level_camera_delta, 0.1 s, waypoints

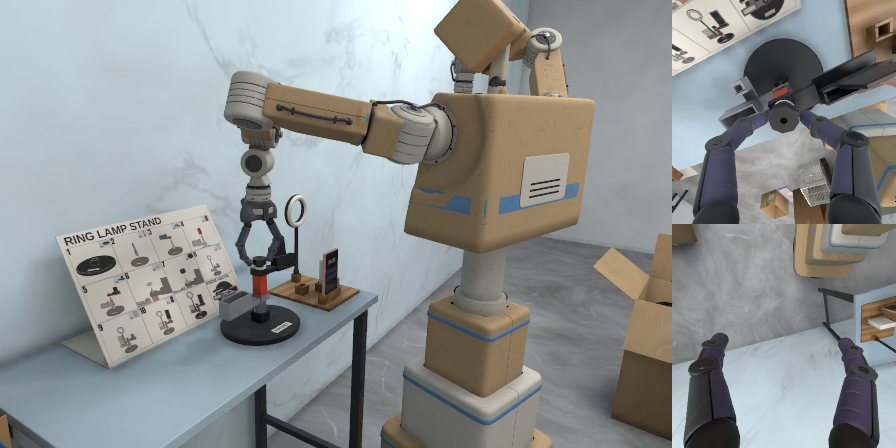R 401 106 1553, -1 100 0, -77 0 -64, 126, tips 0 -74 146, 0 74 147. L -177 372 1092, 0 100 0, 79 0 61, 37, tips 0 27 145, 0 -27 146. Base. Camera 555, 1 25 97, 100 -3 0

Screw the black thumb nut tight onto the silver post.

R500500500500500499500 L500500500500462500503i500499500 B500500500
